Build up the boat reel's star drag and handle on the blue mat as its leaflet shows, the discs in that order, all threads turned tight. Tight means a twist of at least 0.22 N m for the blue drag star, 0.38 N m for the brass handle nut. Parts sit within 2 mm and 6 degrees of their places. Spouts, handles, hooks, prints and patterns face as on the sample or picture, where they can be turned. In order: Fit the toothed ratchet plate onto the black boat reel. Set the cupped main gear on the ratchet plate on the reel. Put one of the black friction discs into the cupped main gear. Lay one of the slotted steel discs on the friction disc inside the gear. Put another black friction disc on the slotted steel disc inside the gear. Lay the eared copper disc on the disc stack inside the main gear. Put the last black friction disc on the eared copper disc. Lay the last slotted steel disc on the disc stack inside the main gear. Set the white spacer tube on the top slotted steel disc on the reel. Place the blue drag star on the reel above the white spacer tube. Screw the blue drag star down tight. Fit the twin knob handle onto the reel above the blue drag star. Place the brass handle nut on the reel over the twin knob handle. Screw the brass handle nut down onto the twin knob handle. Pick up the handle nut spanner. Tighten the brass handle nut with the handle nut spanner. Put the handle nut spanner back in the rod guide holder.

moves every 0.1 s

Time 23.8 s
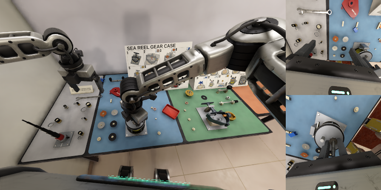C550 R491606297500600500567500426025e557522303 L438583326500600500600500493110e383521279 E504550

R500501500500500500540
R500501500500500500527
hold
hold
hold
R500496500
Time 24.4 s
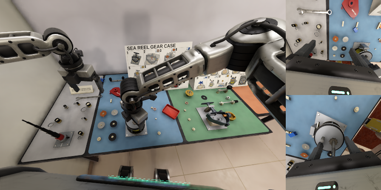C550 R491606297500600500567500426070e557522303 L438583326500600500600500493110e383521279 E504550

R500489500
R502478500
R504466501
R511459501500501499500
R521459503500502499500
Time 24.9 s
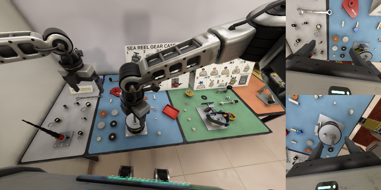C550 R494592297500600500567500425070e562514302 L438583326500600500600500493110e384521279 E504550

R533468504500502500500
R544481505500503500500
R550493506500504500500e549492483
R551501507500504500500
R550505507499504500500
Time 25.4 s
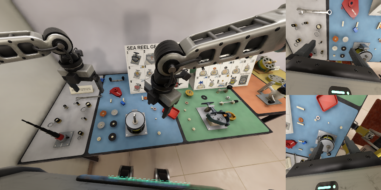C550 R517582300500600501562501422070e587508293 L438583326500600500600500493110e383521279 E504550

R551507507499504499500
R551508506500504499500
R551508506500504499500
R551507506500504500500e536507467
R551507507500503500500e533506465
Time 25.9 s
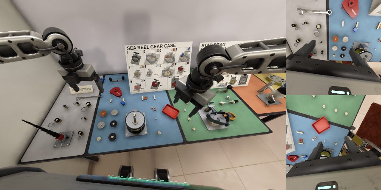C550 R543586303500600500556500417070e610513277 L438583326500600500600500493110e383521279 E504550

R551507507500503499500 L500500500
R551507507500504499500
R551506507500504500500
R551507507500504500500
R550507506500504499500
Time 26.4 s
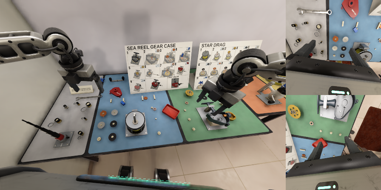C550 R571590307499600500551500414070e624519258 L438583326500600500600500493110e383521279 E504550

R550507506500504499500
R551507507500504499500
R551507507500504499500e506504481
R550507507500504500500e504502485
R550509507500504500500
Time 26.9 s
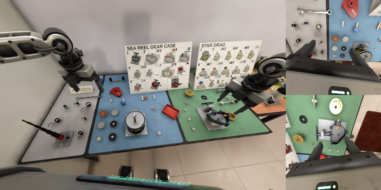C550 R601594311500600500543500410070e628523246 L438583326500600500600500493110e383521279 E504550

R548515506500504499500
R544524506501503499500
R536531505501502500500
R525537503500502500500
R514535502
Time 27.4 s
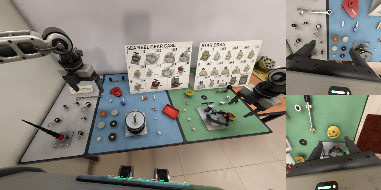C550 R623608313500600500538500408070e628526247 L438583326500600500600500493110e383521279 E504550

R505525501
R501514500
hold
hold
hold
